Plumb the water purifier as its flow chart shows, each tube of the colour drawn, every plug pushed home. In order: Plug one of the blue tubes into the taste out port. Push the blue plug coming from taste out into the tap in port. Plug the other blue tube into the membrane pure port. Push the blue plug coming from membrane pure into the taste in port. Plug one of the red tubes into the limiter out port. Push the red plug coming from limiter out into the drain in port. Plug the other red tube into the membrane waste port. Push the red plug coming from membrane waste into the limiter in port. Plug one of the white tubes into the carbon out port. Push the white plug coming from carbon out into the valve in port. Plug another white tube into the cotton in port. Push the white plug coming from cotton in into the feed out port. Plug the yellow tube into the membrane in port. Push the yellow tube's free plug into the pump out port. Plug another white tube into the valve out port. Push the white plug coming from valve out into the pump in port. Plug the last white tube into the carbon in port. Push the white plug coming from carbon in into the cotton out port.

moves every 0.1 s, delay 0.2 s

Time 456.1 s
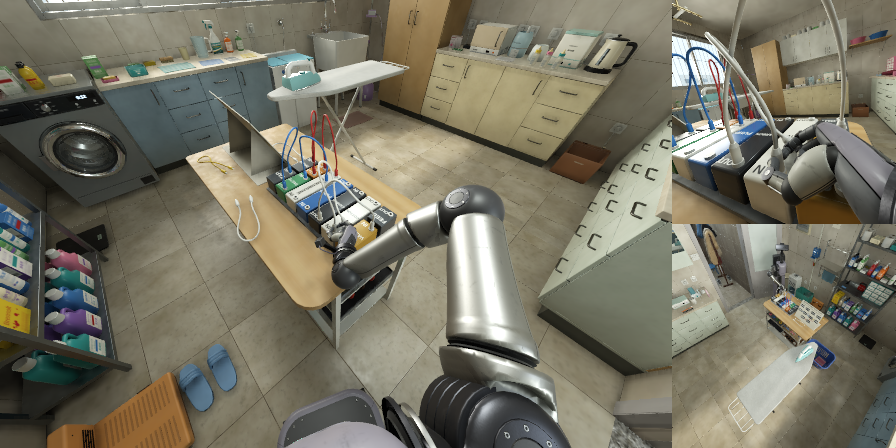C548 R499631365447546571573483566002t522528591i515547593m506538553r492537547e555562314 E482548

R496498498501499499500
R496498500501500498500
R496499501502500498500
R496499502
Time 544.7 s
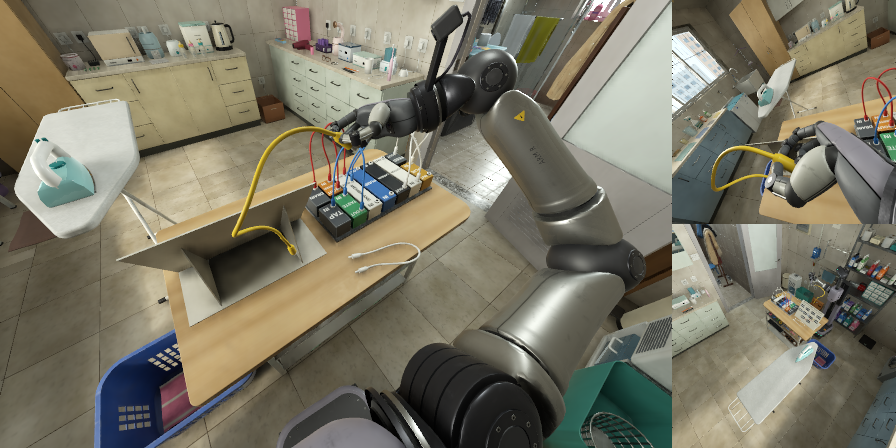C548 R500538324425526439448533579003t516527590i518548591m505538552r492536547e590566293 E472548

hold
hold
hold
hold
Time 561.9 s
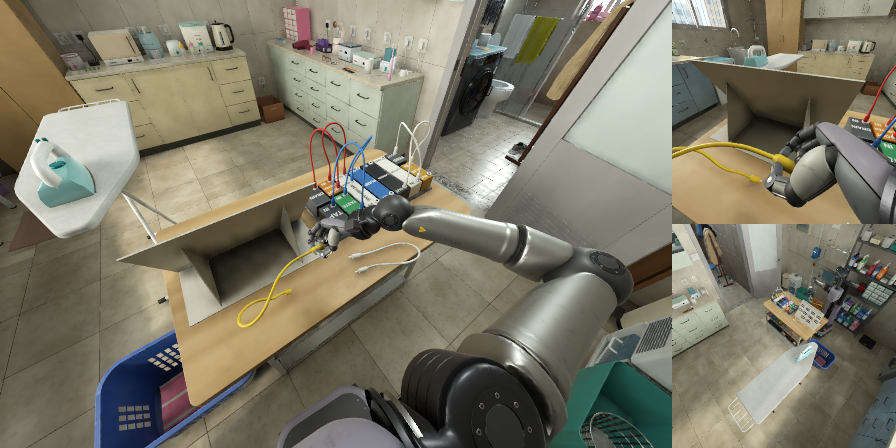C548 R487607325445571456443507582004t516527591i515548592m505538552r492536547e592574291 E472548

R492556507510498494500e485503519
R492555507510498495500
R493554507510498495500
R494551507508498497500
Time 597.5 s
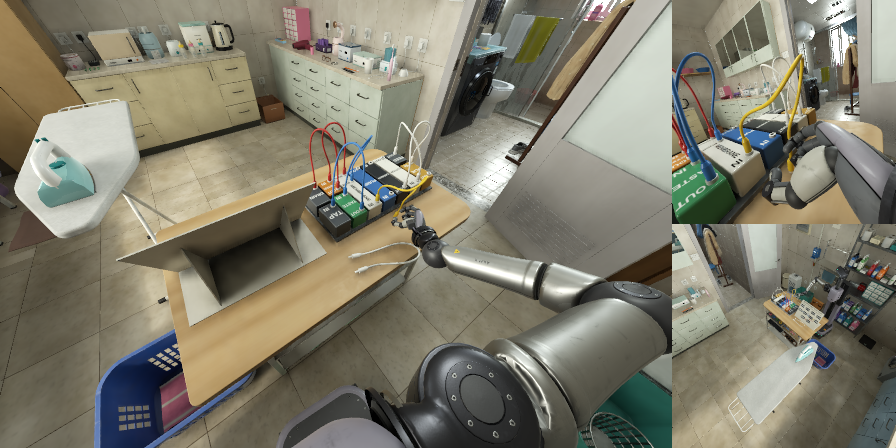C548 R549626374436543564567490574014t514521591i514558591m505537562r492534555e599575277 E472548

R502500493
R501500497499503502500
hold
hold
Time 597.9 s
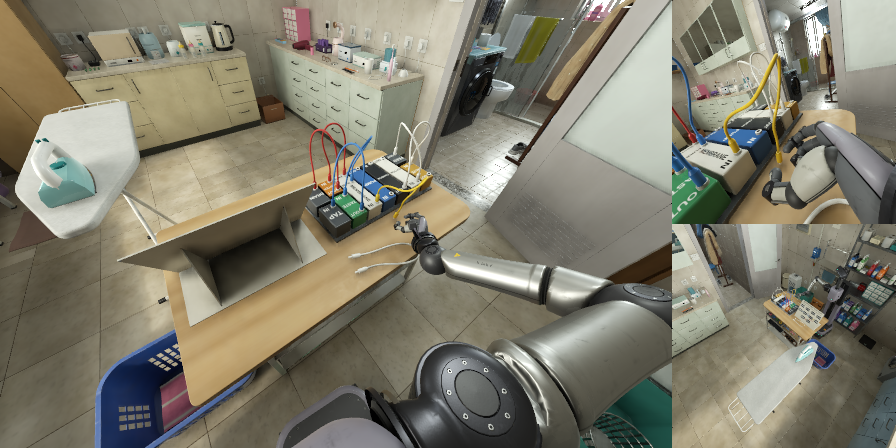C548 R551627370441542569576499565014t514521591i514558591m505537562r492534555e599573276 E472548

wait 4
R498500500
hold
hold
hold
R500499500
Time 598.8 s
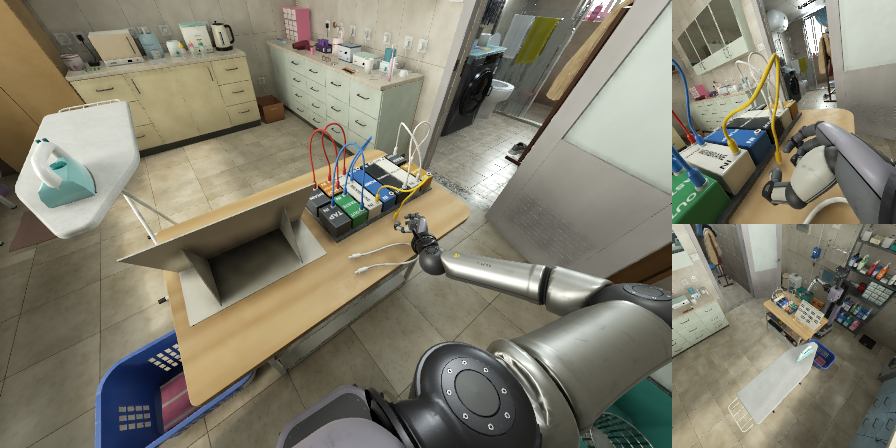C548 R551627370441542569576500565014t514521591i514558591m505537562r492534555e599573276 E472548

R501499498 B501499501
R502499496 B502498503
R504500493500501499500 B504497505
R506500490500502499500 B506496507
R508500487 B507495508
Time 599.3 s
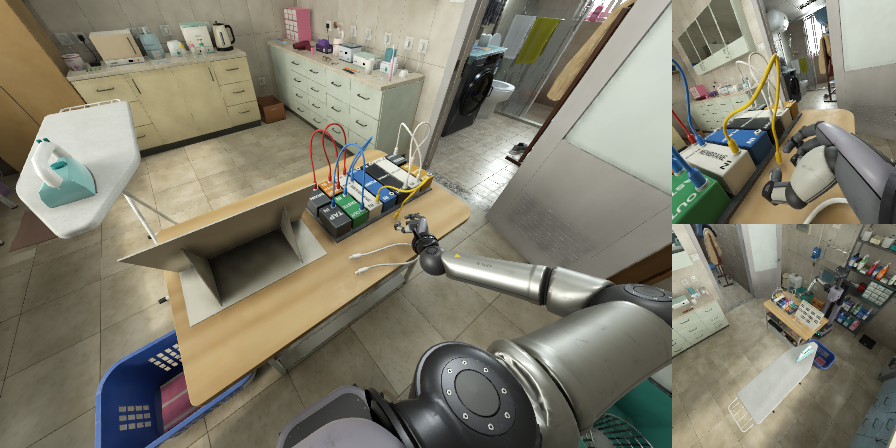C548 R551627370441542569576499565014t514521591i514558591m505537562r492534555e599573275 E472548

R509500484500503500500 B508494510
R511499481500503500500 B510493512
R512499479500503500500 B511492514
R513499478500503500500 B512492515
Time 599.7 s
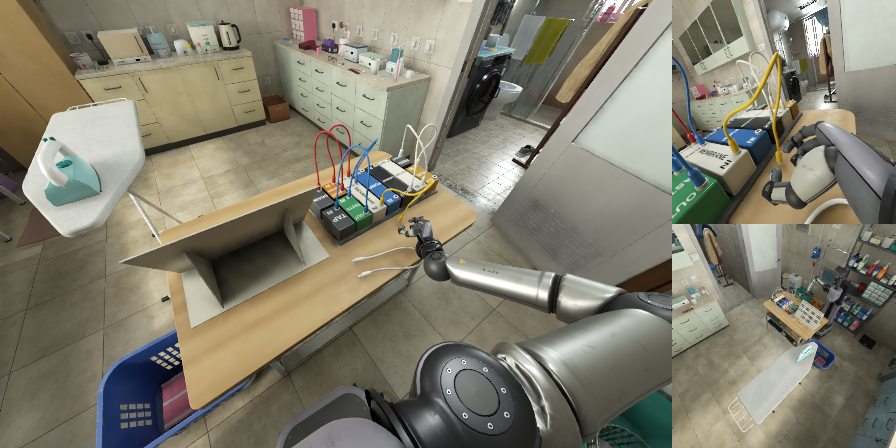C548 R554627366443542571578499563014t514521591i514558591m505537562r492534555e601572271 E472548

R514500476500504500500 B513491516
R514500473500504500500 B514490516
R515500473500504500500 B514490517
R515500472500504500500 B514490517
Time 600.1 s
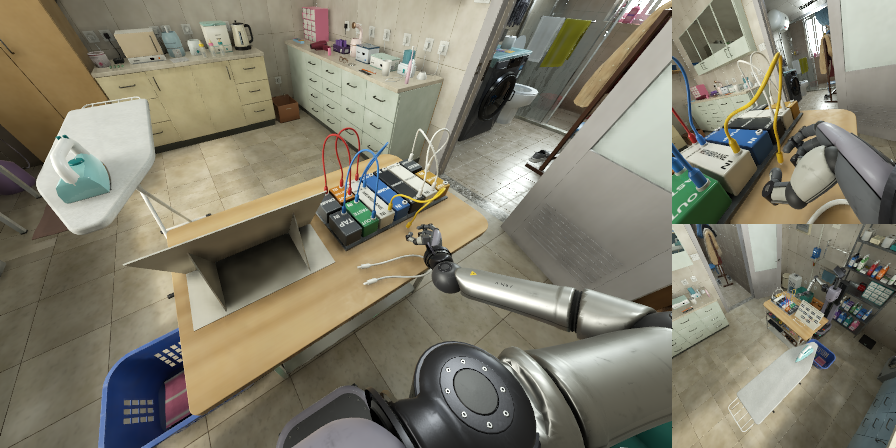C548 R559627359446542573580499560014t514521591i514558591m505537562r492534555e602570264 E472548

R514499471500504500500 B513490517
R513499472500504500500 B513490517
R513500473500504500500 B513491517
R512499474500503500500 B513492516
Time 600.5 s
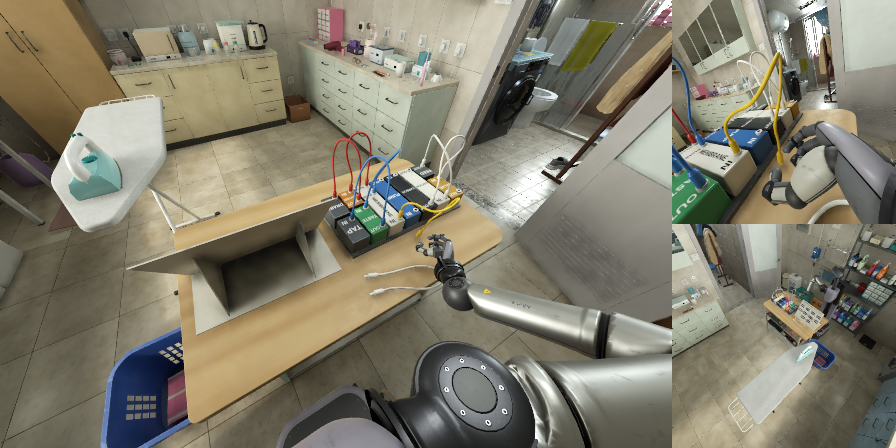C548 R564627349450542576583499556014t514521591i514558591m505537562r492534555e603568255 E472548

R510500476500503500500 B512492514
R509499477500503500500 B511492513
R509500479500503500500 B509493512
R508499482500503500500 B508494510
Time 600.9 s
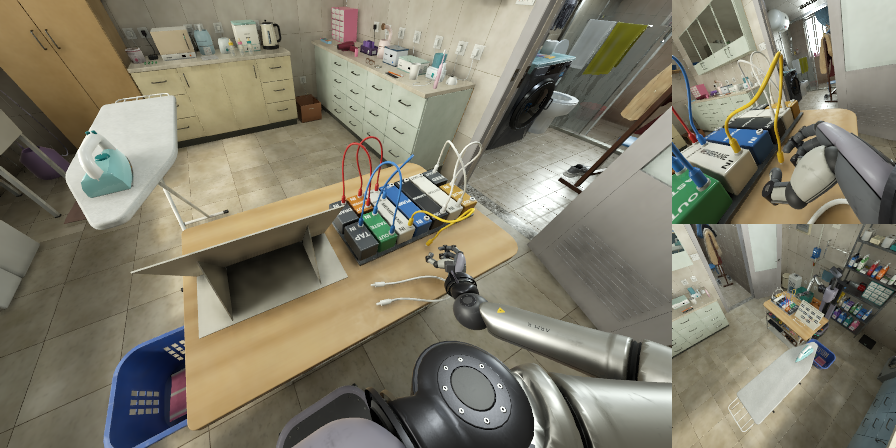C548 R569627340453542578585499552014t514521591i514558591m505537562r492534555e602565246 E472548

R506499485 B507495508
R503499488 B505496506
R502500493500501500500 B503498504
R501500495 B502499502
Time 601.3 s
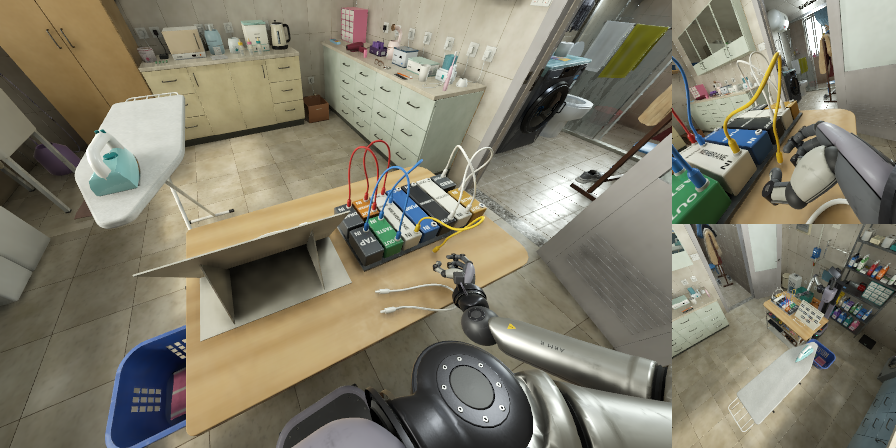C548 R572627334456542579587499549014t514521591i514558591m505537562r492534555e601563240 E472548

hold
hold
R500500501
R502500504502502500500
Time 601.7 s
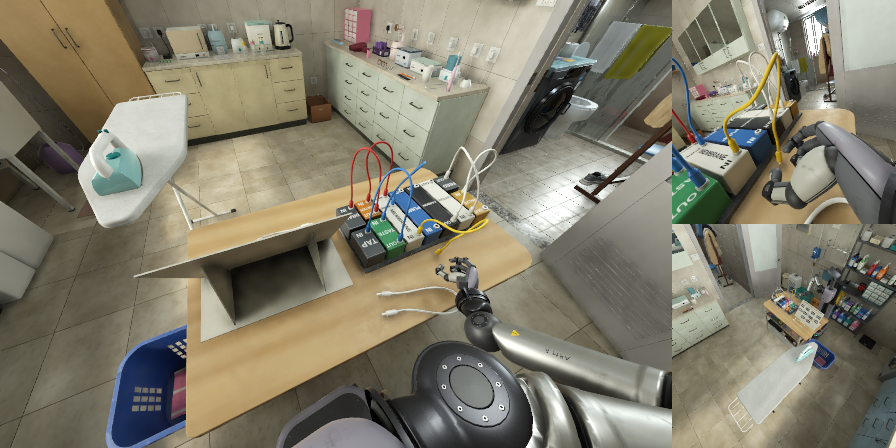C548 R573627332456542580587499548014t514521591i514558591m505537562r492534555e600562238 E472548

R506500509504505501500e503505513
R511500517507510501500e506508523
R515502523509513502500e506515531
R517508525510515501500
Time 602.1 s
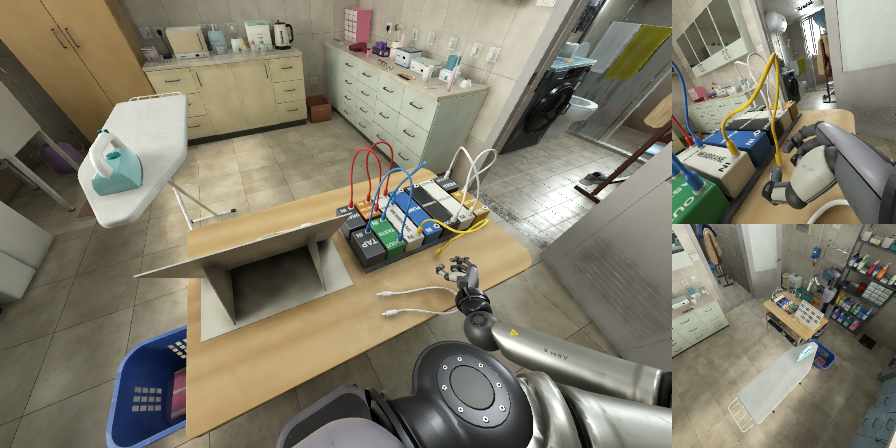C548 R574627333458540581589499547014t514521591i514558591m505537562r492534555e601563240 E472548

R517518524510514501500
R515531521507510500500
R512540517505507500500
R508539513
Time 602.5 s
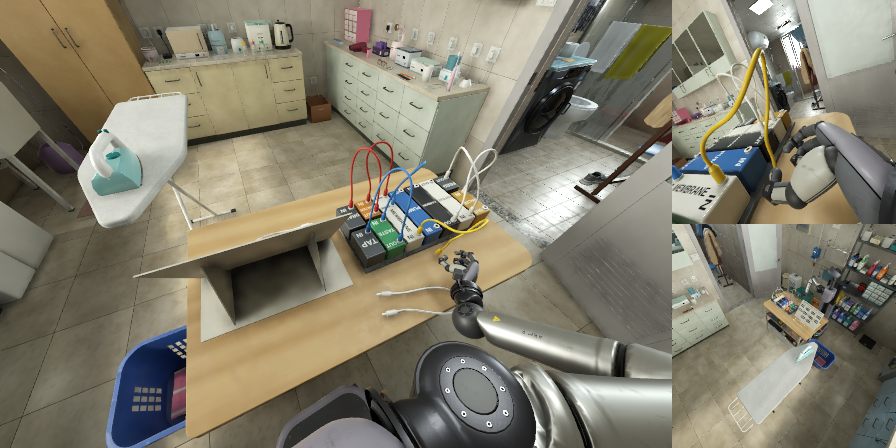C548 R580630341471530591595496532014t514521591i514558591m505537562r492534555e603569250 E472548

R505531508e496516528
R502518504
hold
hold
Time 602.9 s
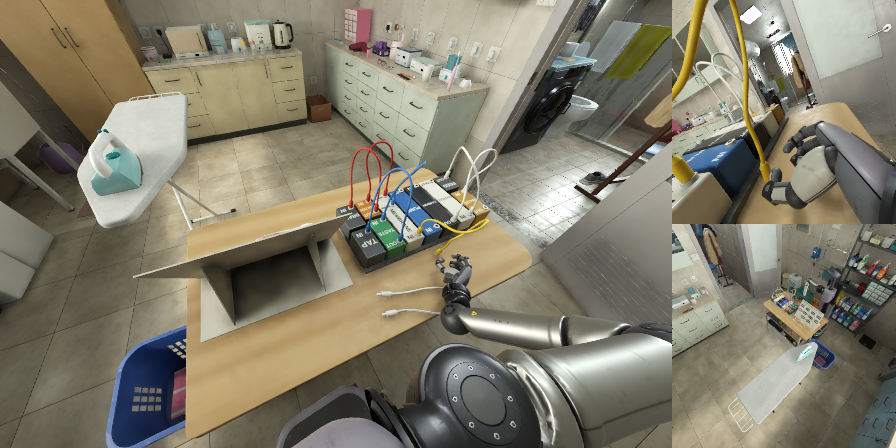C548 R584642346476526594596495526014t514521591i514558591m505537562r492534555e602577265 E472548

hold
R498501507
R496503513
R494504520499500500500
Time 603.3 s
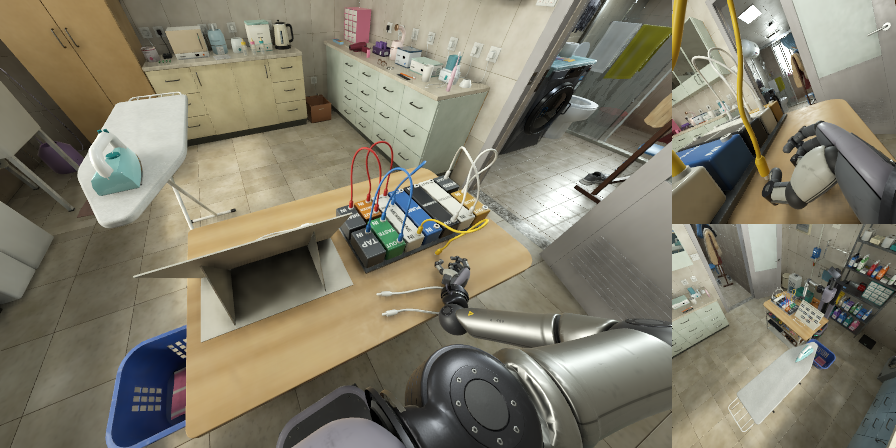C548 R584644346476526594596495526014t514521591i514558591m505537562r492534555e602578266 E472548

R494503522
R495501518
R496500513
hold
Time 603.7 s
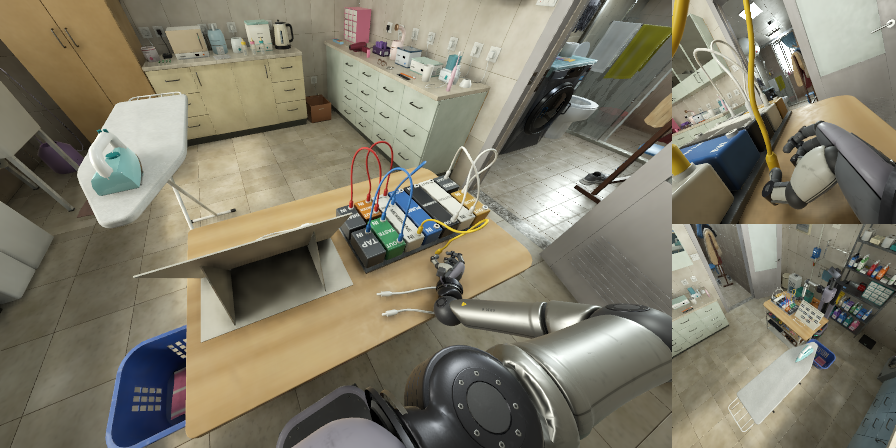C548 R583646352476527593596495526014t514521591i514558591m505537562r492534555e600579271 E472548

hold
R499499500
Rt501504500i500496500
Rt501505500
R499499500i500495500
